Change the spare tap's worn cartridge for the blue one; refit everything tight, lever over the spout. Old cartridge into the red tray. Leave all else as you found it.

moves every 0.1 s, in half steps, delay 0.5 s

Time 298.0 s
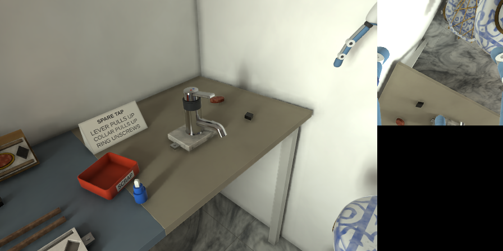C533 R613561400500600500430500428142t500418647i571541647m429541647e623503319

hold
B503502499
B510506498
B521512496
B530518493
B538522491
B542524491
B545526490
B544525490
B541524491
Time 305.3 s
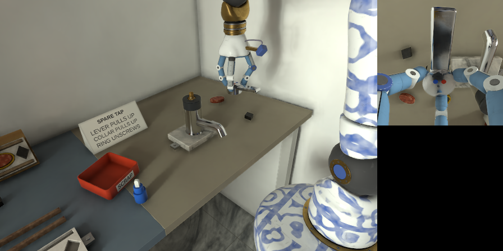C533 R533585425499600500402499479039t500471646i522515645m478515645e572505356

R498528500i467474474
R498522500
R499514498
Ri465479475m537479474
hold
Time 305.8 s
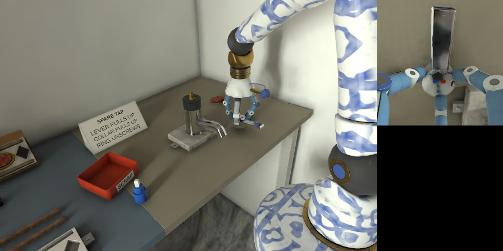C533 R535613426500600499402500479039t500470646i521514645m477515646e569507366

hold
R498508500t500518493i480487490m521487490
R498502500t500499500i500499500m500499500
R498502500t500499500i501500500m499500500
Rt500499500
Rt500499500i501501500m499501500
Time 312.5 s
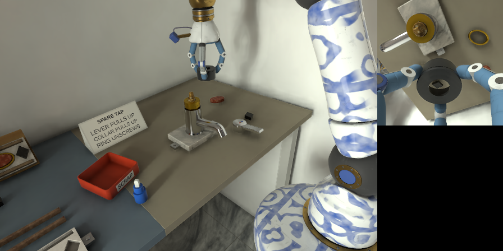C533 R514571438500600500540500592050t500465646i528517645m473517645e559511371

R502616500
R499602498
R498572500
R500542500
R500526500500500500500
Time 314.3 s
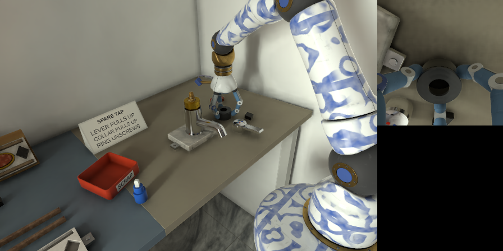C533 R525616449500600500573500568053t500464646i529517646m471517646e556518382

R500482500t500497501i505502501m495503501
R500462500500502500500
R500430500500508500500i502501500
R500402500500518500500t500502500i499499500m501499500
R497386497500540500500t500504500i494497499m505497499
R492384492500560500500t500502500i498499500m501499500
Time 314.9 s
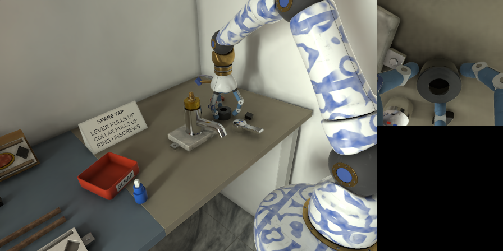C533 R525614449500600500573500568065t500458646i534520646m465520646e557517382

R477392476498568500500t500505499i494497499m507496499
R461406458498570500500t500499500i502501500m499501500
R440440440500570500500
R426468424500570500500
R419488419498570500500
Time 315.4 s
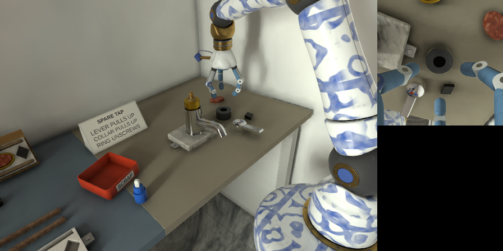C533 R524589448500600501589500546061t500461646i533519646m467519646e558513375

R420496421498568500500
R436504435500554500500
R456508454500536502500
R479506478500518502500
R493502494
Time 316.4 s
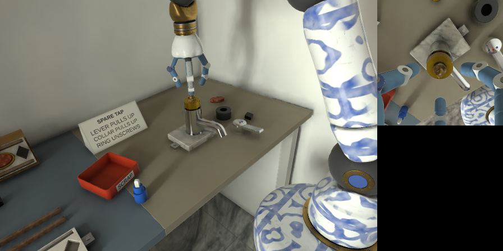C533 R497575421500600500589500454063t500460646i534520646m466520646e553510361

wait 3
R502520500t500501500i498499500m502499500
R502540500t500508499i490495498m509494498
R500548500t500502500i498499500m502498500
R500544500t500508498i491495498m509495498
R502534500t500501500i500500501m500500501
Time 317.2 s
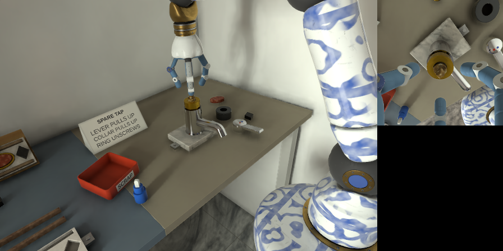C533 R497575421500600500589500454063t500460646i534520646m466520646e553510361

R502524500t500503501i498499501m502499501
R502512500t500502501i498499501m498501501
Rt500503501i497498501
Rt500499500i496498500
Rt500499500i496498500
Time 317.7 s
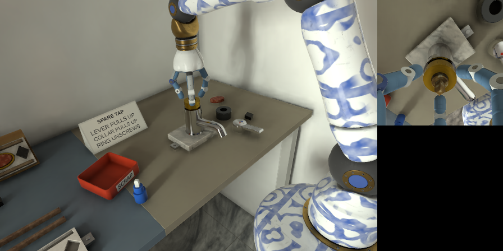C533 R498586421500600500589500454047t500467645i527516645m473516645e552510361

R500500500500498500500t500507498i494496497m507496498
R498500500500488500500t500515495i485491493m516491494
R498500500500478500500t500521493i478487489m523487490
R498498500500464500500t500519493i478486489
R498498500500450500500
R498498500500434500500
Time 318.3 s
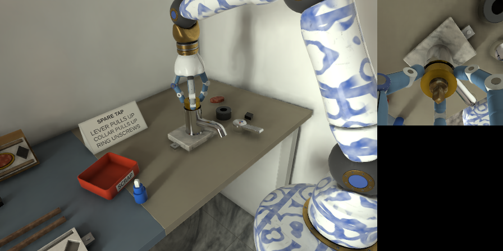C533 R498588421500600500589500454048t500467647i525515647m471517646e552510362

R498498500500420500500
R498498500500408500500
R498498500500398498500
R499498498500392498500
R499498498500392500500
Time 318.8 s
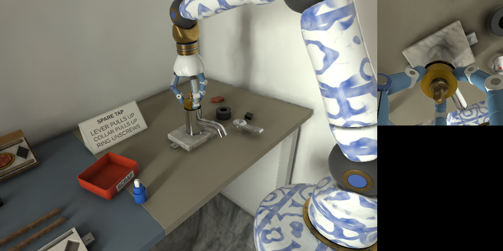C533 R498588421500600500599500485043t500470646i523515646m474516646e552510362

R499498498498392500500e511502513
R499498498499392498500
R499498498500392500500
R499498496500392500500
R501498496500392500500
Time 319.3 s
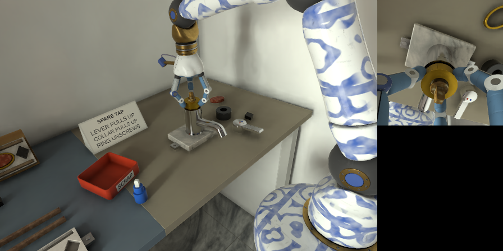C533 R497588421500600500572500570043t500470646i523515646m474516646e554510364

R500500498500392498500
R500498498500392498500i480484489m523488490
R500498498500392500500
R500500498498392500500
R502498499500392498500
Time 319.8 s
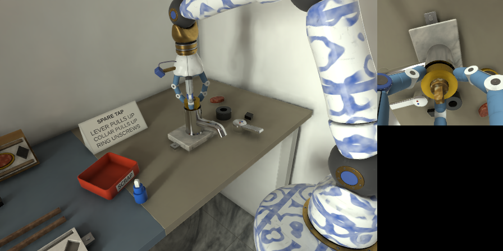C533 R497588421500600500479500598043t500470646i523515646m473516646e556510366

R502498499500390498500
R502500499500392500500
R502500500500392500500
R502498500500392498500
R502498500500392498500
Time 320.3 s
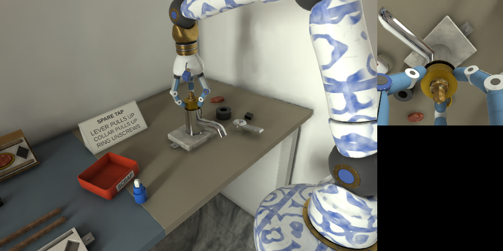C533 R497588421500600500406500534043t500470646i523515646m474516646e558510368

R502500500500392500500e515502516
R502500500500392500500
R501500502500392500500
R501500502500392498500
R500500502500394498500
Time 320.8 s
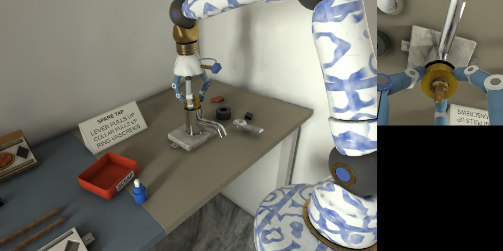C533 R498588420500600500422500438043t500470646i523515646m474516646e561511370

R500500502500410500500
R500500502500430500500
R500500502500460500500
hold
hold
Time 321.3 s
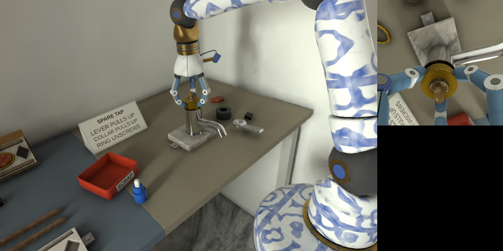C533 R498588421500600500511500401043t500470646i524515646m474516646e564512375

Rt500513495i484488493m517491493
Rt500505499i494496498m506497498
R500502502500504500500t500499500i501500500m499500500
R500502502500508500500t500499500i501500500m499500500
R500502500500520500500t500498500i501500500m499500500
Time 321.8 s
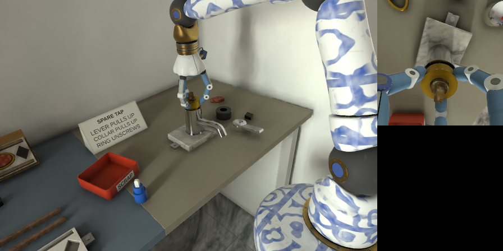C533 R498588421500600500552500414043t500470646i524515646m474516646e565512376

R500500500500536500500t500498500i501501500m499500500
R500500500500556500500t500495500i505503500m496502500
R500500500500576500500i507504500m495502500
R500500500500594500500i505502500m496501500
R500498500500604502500m499499500
R500498500501608502500
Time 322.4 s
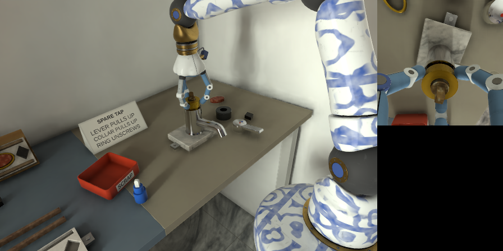C533 R498588421500600500542500409048t500468646i526515647m472518646e564512375

R500500500500610500500
R500500500500610500500
R500500500500610500500
R502498500500610500500
R500498500500610500500
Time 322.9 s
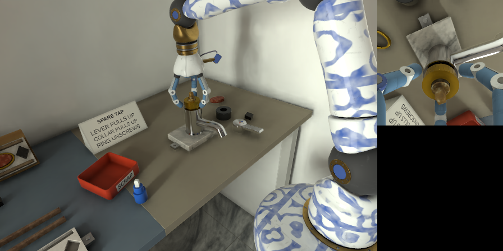C533 R498588421500600500463500407058t500463646i532519647m468519646e562511372

R500498500500608500500
R500500500500608502500
R500500500500610502500
R500500500500610500500
R500500500500610500500
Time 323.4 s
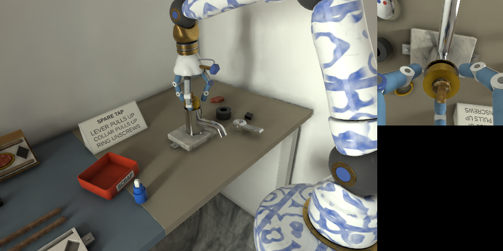C533 R498588421500600500401500484058t500463646i532519647m468518646e559511369

R500500500500610500500
R500498500500610500500
R500498500500608500500
R502500500502608500500
R502500500502610500500
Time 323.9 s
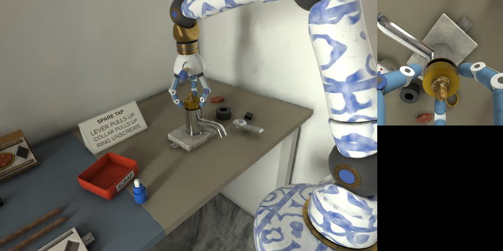C533 R498588421500600500436500576058t500463646i532519647m468518646e557510367

R500498498500610502500
R500498500500610502500
R500500500500610500500
R500500500500610500500
R500500500502610500500
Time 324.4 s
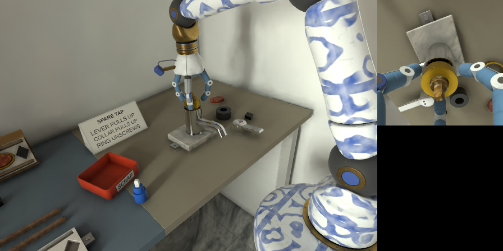C533 R498588421501600500532500595058t500463646i532519647m468518646e555510365

R500498500502608500500t500502500i498499500m502499500
R500498500500596500500t500505500i496497500m504498500e498500500
R500500500500580500500
R500500500500548500500t500504500i496498500m504498500
Rt500505500i496498500m503498500
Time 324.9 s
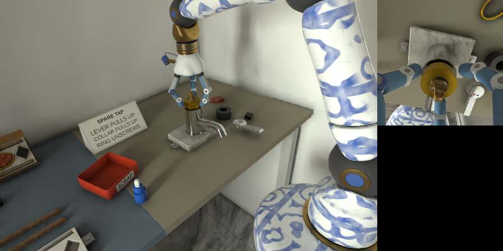C533 R498588421500600500598500521058t500463646i532519647m468518646e553510363

Rt500499500i496498500m503498500
R502500500i496498500m499500500
R502500500500494500500t500505499i496498499m504497499
R500500500500470500500t500513496i487493494m513492495
R500500500500442500500t500519493i479488489m522488490
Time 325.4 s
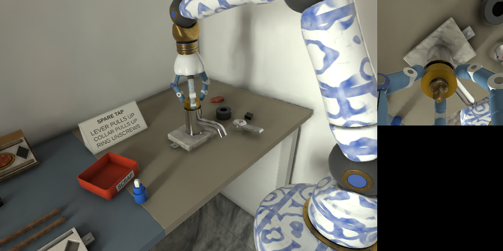C533 R498588421500600500589500454048t500468647i528516647m472517646e552510362

R500500500500416500500t500520492i478486488m524487489
R500498498500400500500t500519493
R500498498500394500500i478488490
R502498499500392500500
R502498499500394498500i477489489m522487490
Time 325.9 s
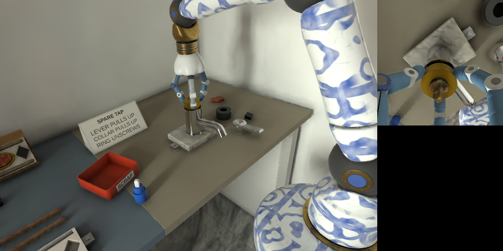C533 R498588421500600500593500463045t500469647i525515646m473515646e552510362

R502498499500394498500
R502498500500392500500
R502498499500392500500
R502498499500394498500
R504498501500394498500
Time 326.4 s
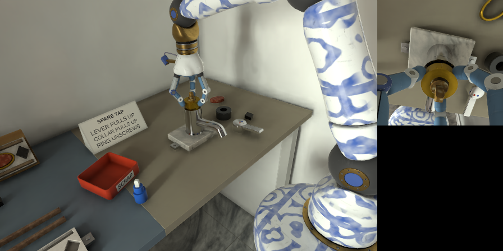C533 R498588421500600500581500558043t500470646i525513646m475515646e554510364

R504498501499392498500
R504498501500392498500
R504498501500394500500
R504498501500394500500
R504500501500394498500i477489489
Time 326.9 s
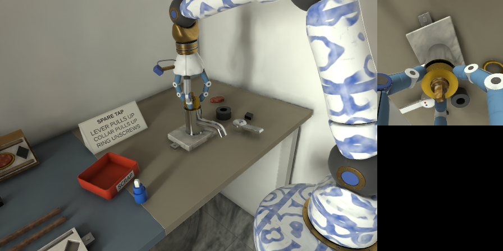C533 R497588421500600500495500600043t500470646i525514646m474516646e556510366

R503500503500392498500
R503498503500394498500
R501498502500394500500e513504515
R501500502500394500500
R501500502500392498500
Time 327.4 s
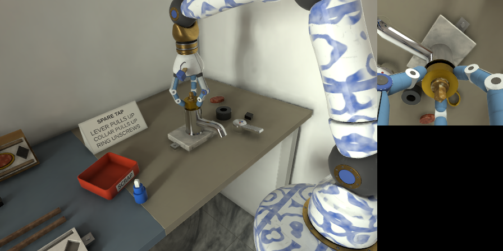C533 R498587421500600500413500549043t500471646i525514646m474516646e558510367

R501500502500392498500
R501500502500392500500
R500498502500394500500
R500500500500394498500
R500500500500394498500
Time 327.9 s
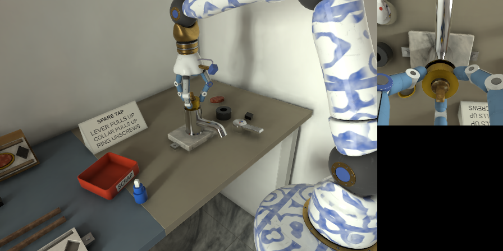C533 R498587421500600500412500453043t500471646i525515646m474516646e561511371

R500500500500396500500
R500500500500410500500
R500500500500432500500t500513495i482491492m517490492
R500498500500462500500t500505498i494497498m506496498
Rt500499500i501500500m500500501
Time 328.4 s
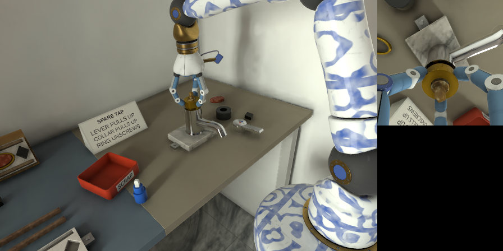C533 R498587421500600500492500400043t500471646i524515646m474516646e563512374

R500498498500500500500t500499500i501501500m499501500
R500498498500508500500t500499500i501501500m499501500
R500500500500520500500t500499500i502501500m499501500
R500500500500534500500t500496500i505503500m496502500
R500498500500556500500t500495500
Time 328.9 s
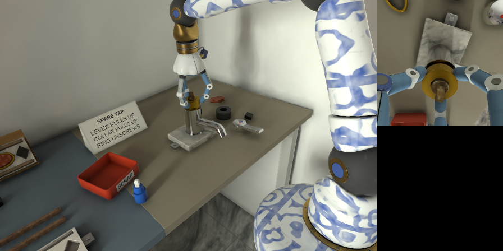C533 R498587421500600500551500414044t500470646i525515646m473516646e564512375

R502498500500578500500i504502500
R500500500500594500500
R500500500500604500500
R500500500500608500500
R500500500502610500500
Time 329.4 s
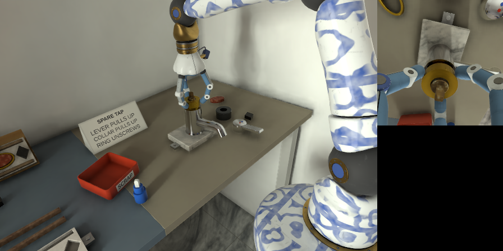C533 R498587421500600500533500406053t500466646i529518646m470518647e563512374

R500500500502610500500
R500498500500610502500
R500498500500610502500
R500500500500610500500
R500500500500608500500
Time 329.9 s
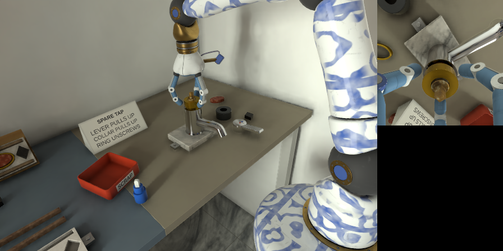C533 R498587421500600500445500417058t500463646i532519646m468519647e561511371

R500500500500608500500
R500500500500610502500
R500500500500610502500
R500500500500610500500
R500500500500610500500
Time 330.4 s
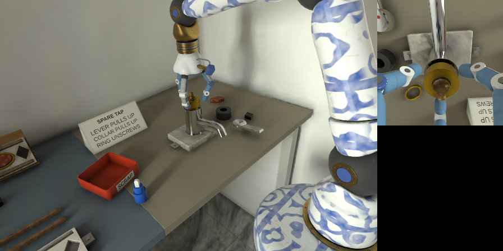C533 R498587421500600500400500505058t500463646i532519646m468519647e559510368

R500500500500610500500
R500498500500610502500
R500500502500610500500
R500500500500610500500
R500500500502608500500
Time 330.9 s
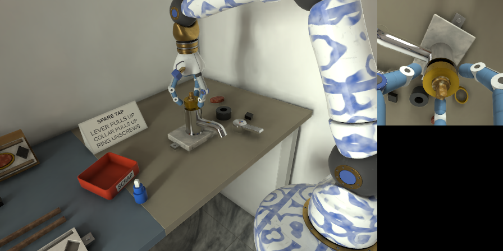C533 R498587421500600500452500588058t500463646i532519646m468519647e556510366

R500498500502608500500
R500500500500610502500
R500500500500610502500
R500500500500610500500e499500498
R500500500500608500500t500503500i498498500m503498500
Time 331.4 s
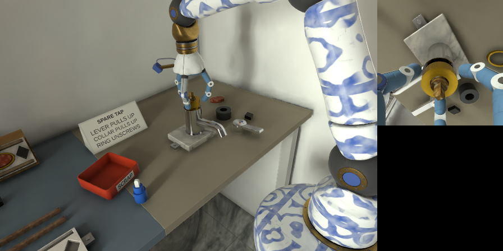C533 R498587421500600500551500586058t500463646i532519646m468519647e554510364

R500500500500596500500t500505500i497497500m504497500
R500500498500580500500i496497500m504497500
R500500500500548500500t500505500i496498500m505497500
Rt500505500i496498500m505498500
Rt500505500i496498500m501500500
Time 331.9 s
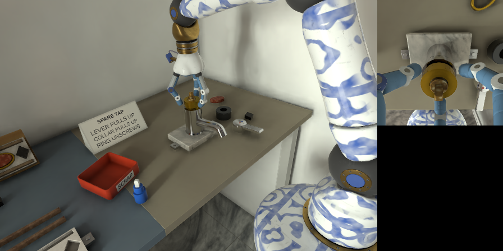C533 R498587421500600500600500501058t500463646i532519646m468519647e553510363

Rt500499500i499500501
R502500500500494500500t500507497i492495497m510494496
R500500500500470500500t500514495i484490493m519488492
R500498500500442500500t500520492i478487489m525485488
R500498500500416500500
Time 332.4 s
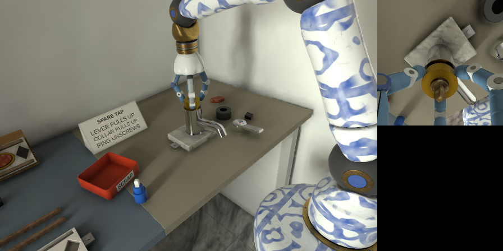C533 R498587421500600500589500454047t500469647i527516646m473516647e552510362

R502498500500400500500
R502498500500394500500
R502498500500394500500m524487489
R502496500500392498500
R502496500500392498500
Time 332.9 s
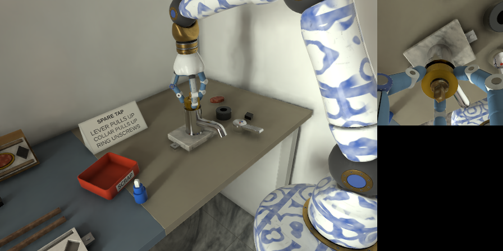C533 R498587421500600500599500483043t500470646i525514646m474515646e553510363

R502498500500394500500
R502496500500394500500
R502496500500394500500
R502496500500392500500
R502496500500392500500m522486489
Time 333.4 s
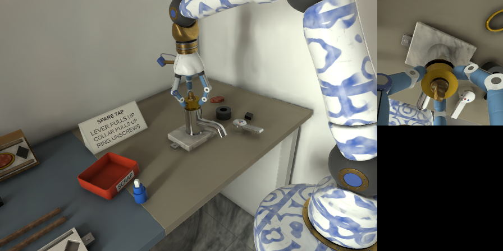C533 R497587421501600500568500573043t500470646i525514646m474515646e554510365

R502496500500394500500
R501496502500394500500
R501496502500392498500
R502496500500394498500i477490489m522485489
R501496502500394500500
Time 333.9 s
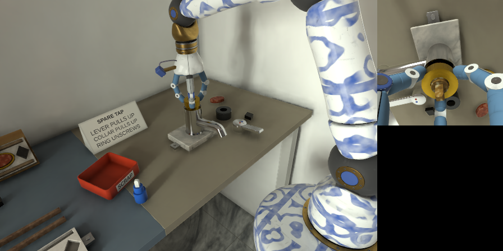C533 R497587421500600500475500597043t500470646i525514646m475515646e556510366

R501496502500392500500
R501496502500392500500
R501496502500394500500e513502513
R501496502500394500500
R501496502502392500500i478488489m523486489
